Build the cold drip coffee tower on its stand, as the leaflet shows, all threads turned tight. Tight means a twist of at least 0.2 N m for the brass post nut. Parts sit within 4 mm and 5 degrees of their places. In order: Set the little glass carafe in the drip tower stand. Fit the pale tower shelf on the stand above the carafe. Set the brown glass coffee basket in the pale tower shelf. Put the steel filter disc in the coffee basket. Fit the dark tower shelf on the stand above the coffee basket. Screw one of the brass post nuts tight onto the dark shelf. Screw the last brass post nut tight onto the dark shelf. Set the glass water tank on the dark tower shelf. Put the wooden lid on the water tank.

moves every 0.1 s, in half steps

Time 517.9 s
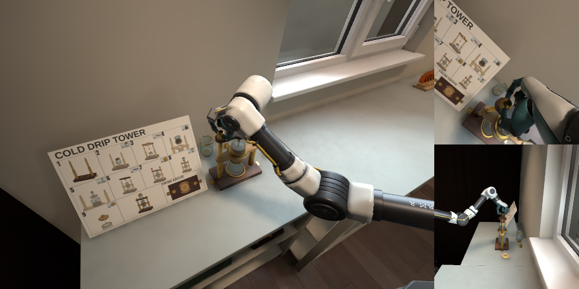C544 R506608371502600501443500582010t518529607i521563608m506545563r490543556l478542551e571608315

hold
hold
R501496498500500500500
hold
hold
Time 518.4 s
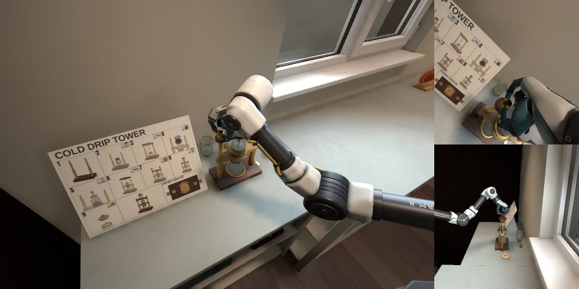C544 R506608372501600501442500581010t518529607i521563608m506545563r490543556l478542551e571608316

hold
Rt507517492i500483490
Rt503508497i499491496
Rt499500500i501500500
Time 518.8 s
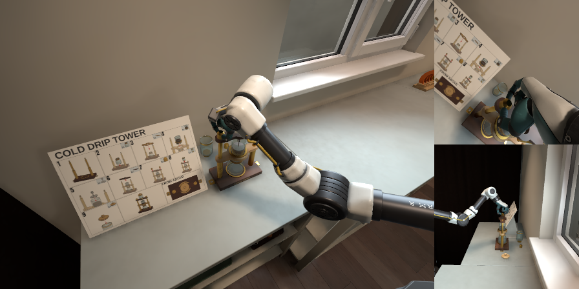C544 R506608372501600501442500582010t520529607i519563608m506545563r490543556l478542551e571608316

Rt499497500i502502500
Rt499495500i501505500
Rt498492500i499509499m500499504r500499502l500499501
Rt498495500i498507500m500500506r500498506l501498506
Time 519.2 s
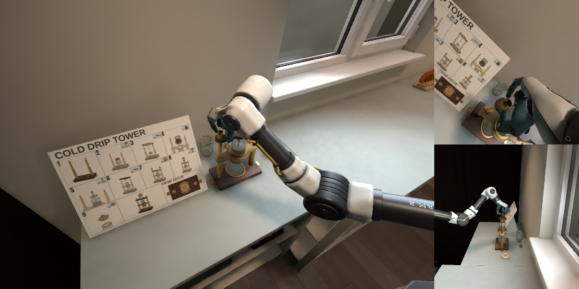C544 R506608372502600501443500582021t518522607i520571608m506544565r490542557l478541552e571608316

Ri497504499m500500506r500499504l500499504
Rt499501499i497500499m500500506r500497504l500499502
Rm500499505r500498504l500500502
hold
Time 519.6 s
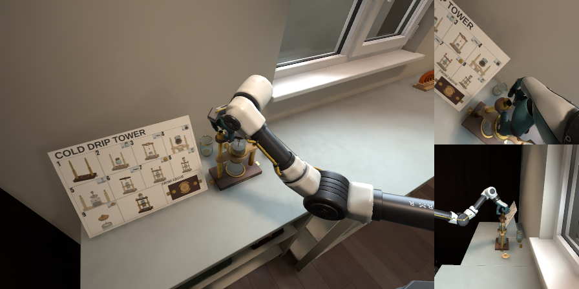C544 R506608372502600501443500582021t516522606i517572607m506544573r490539563l478540556e571608316

Rm500500502
Rr500500502l500500502
Rr500501502
hold
Rl501500501
R503494497500502500500
R501494496500504500500
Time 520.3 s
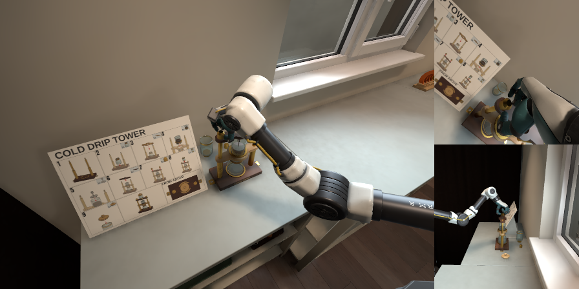C544 R506608372502600501443501582021t516522606i517572607m506544574r490540566l479540559e571608316

Rl500499501
hold
hold
R501482496501502502500
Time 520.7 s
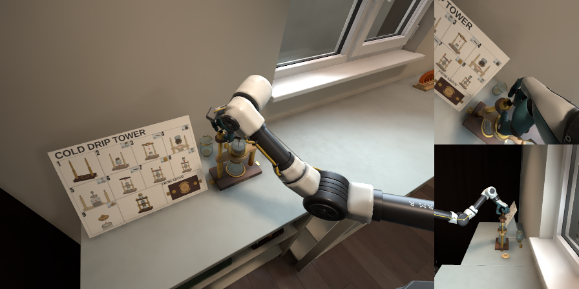C544 R506608371502600500444501583021t516522606i517572607m506544574r490540566l479539560e571607315

R498468492499504504500
R502458491499508511500
R510462491497512518500
R516466491495516525500
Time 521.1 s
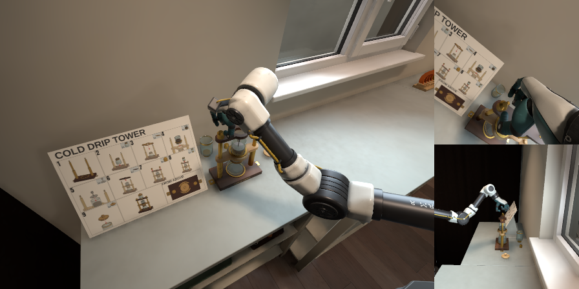C544 R506601370493600499449497586021t516522606i517572607m506544574r490540566l479539560e570606315

R520470490494518529500
R522472489493520531500
R522476489493522531500
R522478489493522531500
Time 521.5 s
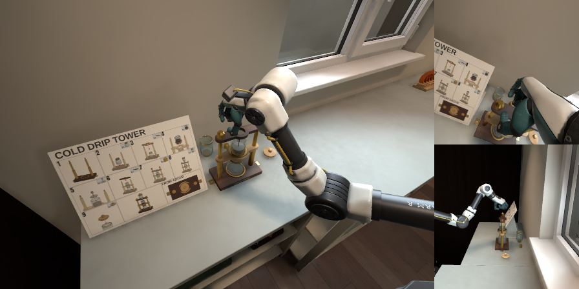C544 R509597369473596497463492593021t516522606i517572607m506544574r490540566l479539560e574611317

R521480487493522531500
R521480487493522533500
R522480489493522533500
R522480489493522533500
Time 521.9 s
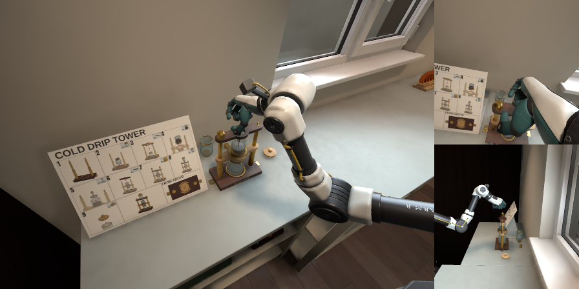C544 R512593367452588498479490597021t516522606i517572607m506544574r490540566l479539560e579618319

R521480487491522532500
R521480485491522532500
R521480485493522531500
R521480487493522533500
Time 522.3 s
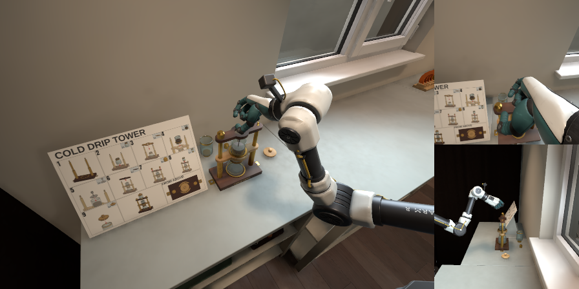C544 R515590365434575502496493600021t516522606i517572607m506544574r490540566l479539560e584623319

R519482488493522533500
R517484489495520531500
R515484487495518526500
R512488490496514520500
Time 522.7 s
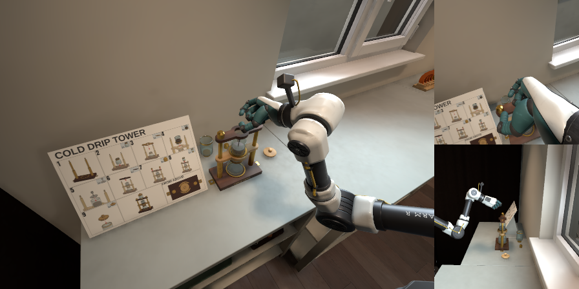C544 R518586364421561509510497600021t516522606i517572607m506544574r490540566l479539560e587628317

R508490491496510514500
R507494494498506507500
hold
R501496498
hold
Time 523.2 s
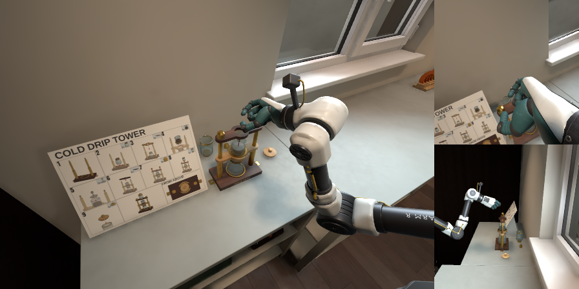C544 R518586363419558511513500599021t516522606i517572607m506544574r490540566l479539560e587629315

hold
B502499498
B509497492
B519494483
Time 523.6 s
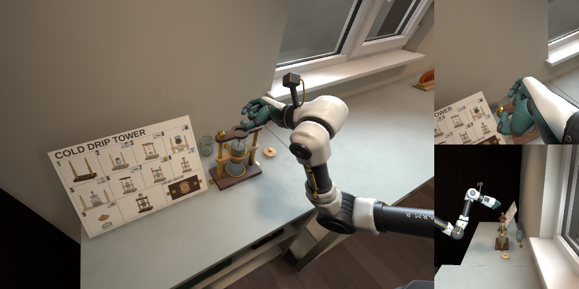C544 R519585365419558512514499599021t516522606i517572607m506544574r490540566l479539560e587629317

B529491475
B537489468
B541487464
B542486462
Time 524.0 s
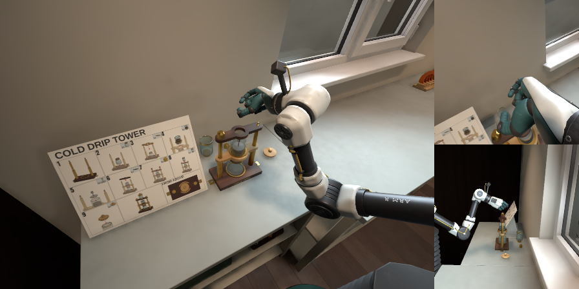C544 R518586383421558519523500597021t516522606i517572607m506544574r490540566l479539560e582629329

B541486463
B537488467
B530490472
B521493480
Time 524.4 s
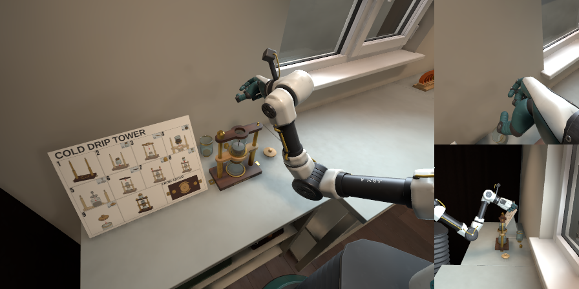C544 R519586402423558526531500595021t516522606i517572607m506544574r490540566l479539560e579629343

B512496489
hold
hold
hold
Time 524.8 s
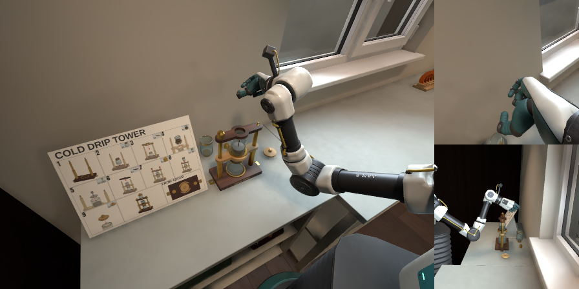C544 R521586407423558528534500594021t516522606i517572607m506544574r490540566l479539560e578629345

hold
hold
hold
hold
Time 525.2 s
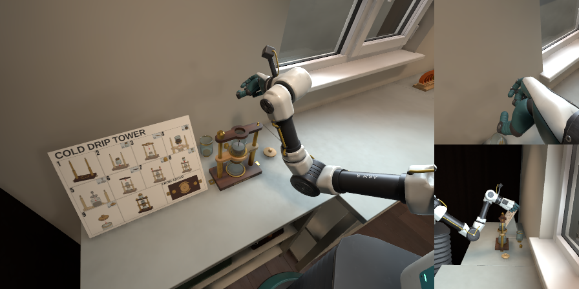C544 R520586407423558528534500594021t516522606i517572607m506544574r490540566l479539560e578629345

hold
Ri500500501
Rt501497505i499504507
Rt502488514i498515515
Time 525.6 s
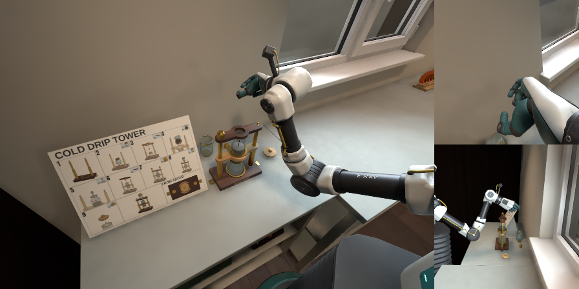C544 R521586407423558528534500594023t517521608i516574610m506544574r490540566l479539560e578629345

Rt500477517i498526515
Rt499472510i500523508
Rt499480503
Rt498491499i501506499
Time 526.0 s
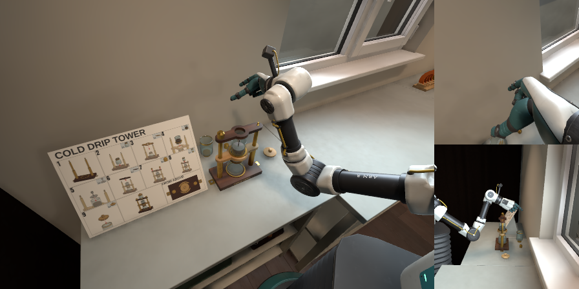C544 R521586407423558528534500594066t517492624i515602625m506544574r490540566l479539560e578629345

Rt498496499i500504499
hold
hold
R499502498504494499500t500513501i500492502
R500506500509488495500t500512502i500488502
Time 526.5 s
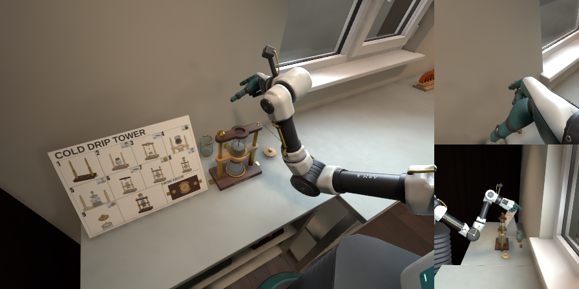C544 R520586407423558527533499594067t515491624i515603624m506544574r490540566l479539560e579630346

R501514502514480492500t500514500i500487501
R501518502519474488500t500511500i500489500
R501522502521470487500t500511500i500489500
R499522502523468487500t500513500i500489500
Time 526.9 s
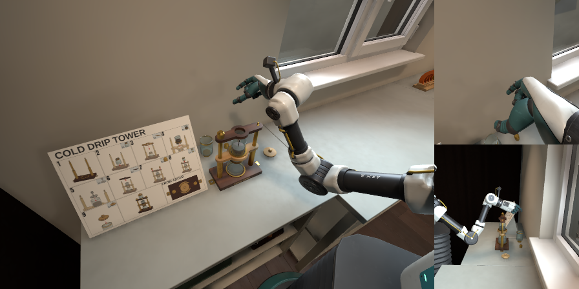C544 R520590408424561522517486598042t515508625i515586626m506544574r490540566l479539560e589633349

R499522502524468489500t500511500i500489500
R499524502524466489500t500510500i500489500
R501524502523466487500t500501500i500496500
R501524502525466486500t501512497i501486497m500500498r500500498l500501498
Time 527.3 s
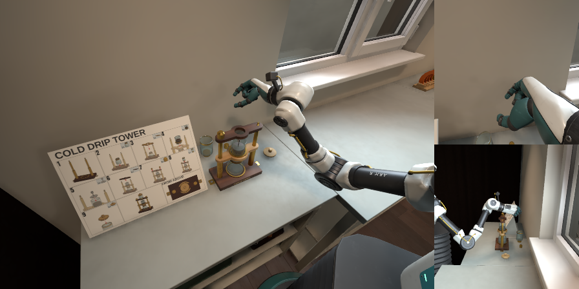C544 R520596408425564515494471595024t515520625i515574626m506544574r490540566l479539560e605634355

R498522501525468486500t500502499i500495499m500499500r500500499l501500500
R498524501523468487500t501513497i502486497m500500498r500500498l501500499
R497522503523466487500t499496501i499504501m500500501r500500501l500500501
R499524504523466487500t500496501i499506501
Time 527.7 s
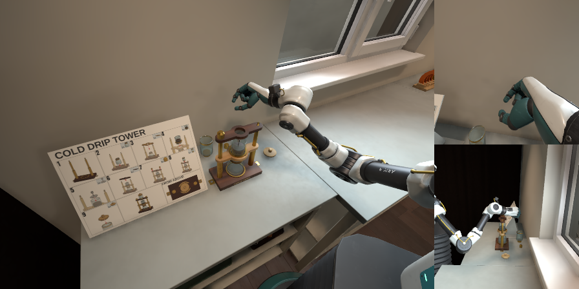C544 R520601409428569510471458586010t516528623i516563624m506543573r490540565l479539559e619630359

R499524504523468487500
R499524502523468487500t500498501
R496522501523468487500
R499524502523466487500
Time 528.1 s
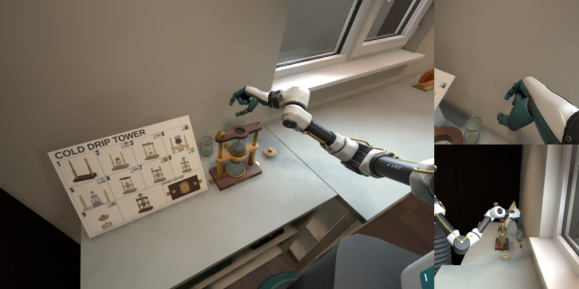C544 R519606410433574506449449570020t515522624i515571625m506543574r490540566l478539560e628625363

R499522502524466489500
R499522502523468487500
R498522501523468487500
R496522501523468487500
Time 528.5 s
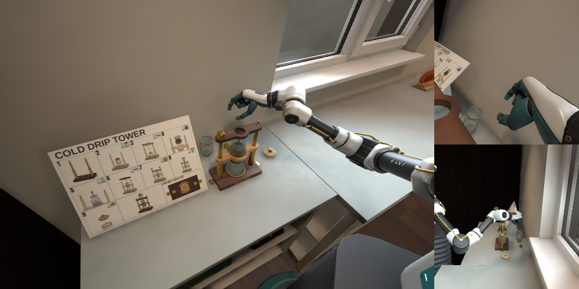C544 R519612411439579503432445548020t515522625i515571625m506543574r490540566l478539560e631621365

R499524502523466487500
R498524501525466486500
R498522501525466486500
R498522501525468486500
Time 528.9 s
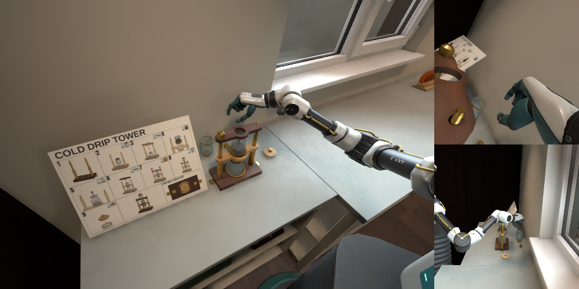C544 R519617412445584504419446523020t515522625i515571625m506543574r490540566l478539560e629619367

R498522501523468487500
R498524501523466487500
R498524501523466487500
R498524501525466486500
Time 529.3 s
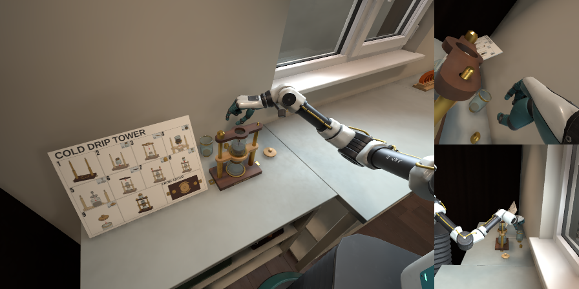C544 R519623412452587506412452496020t515522625i515571625m506543574r490540566l478539560e623619368

R498524501525468486500
R498522501525468486500
R498522501523468487500
R498524501523466485500
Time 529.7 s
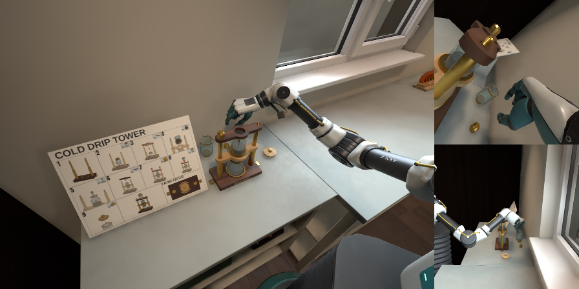C544 R518628413458590510412462470020t515522625i515571625m506543574r490540566l478539560e615619368

R498526501523468485500
R498526499525468486500
R498526499525468486500
R500528500525468486500
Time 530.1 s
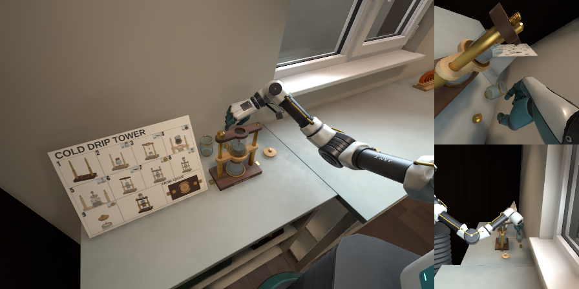C544 R518634414463592516419477447020t515522625i515571625m506543574r490540566l478539560e606619367

R500534500523466485500
R500540500523468485500
R498548499521470487500
R499554498520474490500
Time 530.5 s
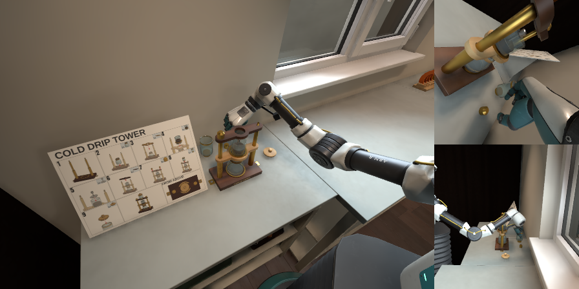C544 R518641415467592522429491430020t515522625i515571625m506543574r490540566l478539560e597619365

R499554498514482492500
R501542498
R501524498
hold
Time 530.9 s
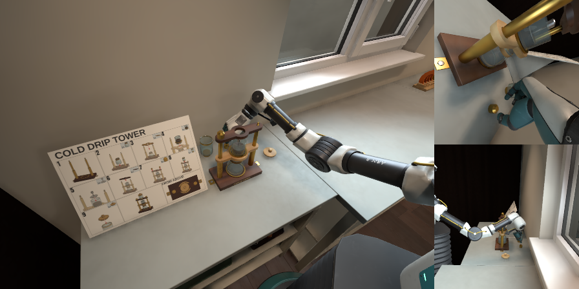C544 R518652415469592525437500423020t515522625i515571625m506543574r490540566l478539560e594620363

hold
hold
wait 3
R496512501
R491528505
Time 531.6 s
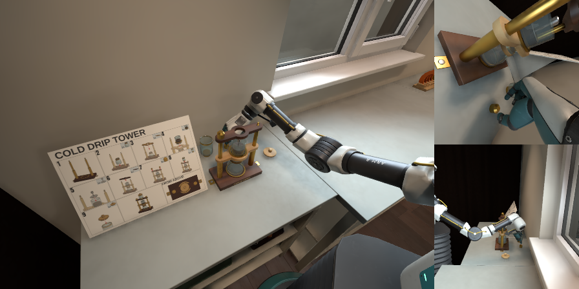C544 R517654415469592525437500423020t515522625i515571625m506543574r490540566l478539560e593620362

R487540506
R489538505t500506500i500497501
R491536505
R493528504t500506500i500495500
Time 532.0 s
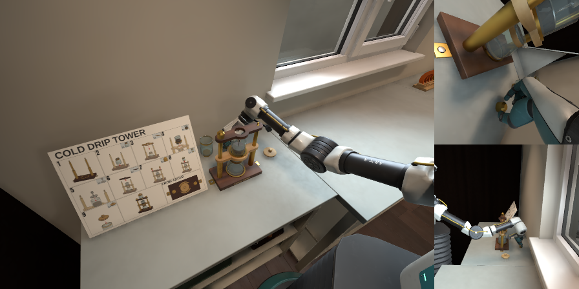C544 R515662417469592525437500423014t515527625i515568626m506543574r490540566l478539560e589619361

R497516503t500505500i500493500
Rt500499500i500494500
Rt500501499i500497499
R501496496t500507498i501494498m500500499r500500499l501500499
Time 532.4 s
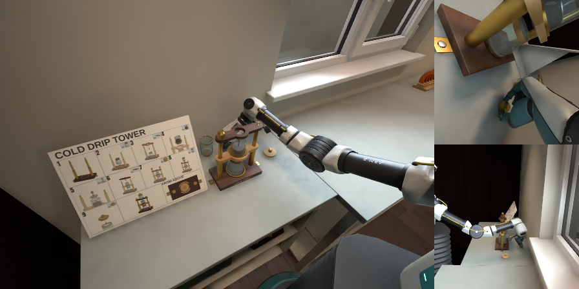C544 R514663418469592525437500423011t515528624i515564626m506543574r490540566l478539560e587618361

Rt501513497i501492497m500500497r500500497l501500497
R501496496t501513497i501490497
Rt501513497m500500497r500500497l501500497
Rt501512497i502489497m500500497r500500497
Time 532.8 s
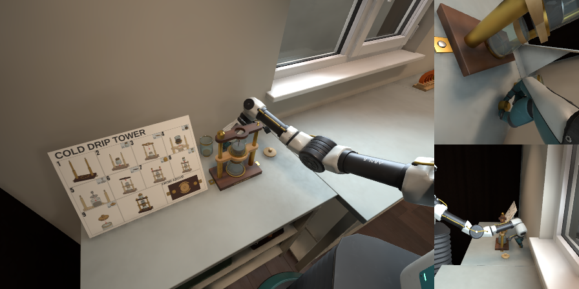C544 R514663418469592526437500423009t515530624i515564625m507544570r490540562l479539556e587618361

Rm500500497r500500497l500500498
Rm500500497r500500497l500500498
hold
Rm500500497r500501497l500501498
hold
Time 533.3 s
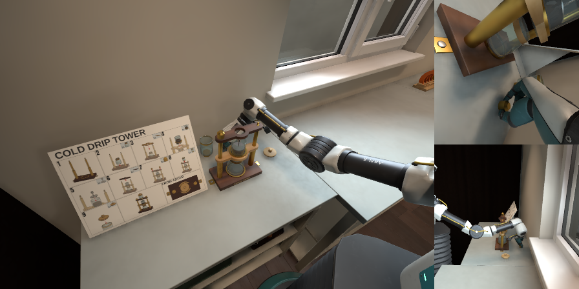C544 R514663418469592525437500423009t515530624i515564625m507544566r490541558l479540553e587618361

R501486498m500500497l500501498
R501468498m500501498r499501499
R501444498
R501426498
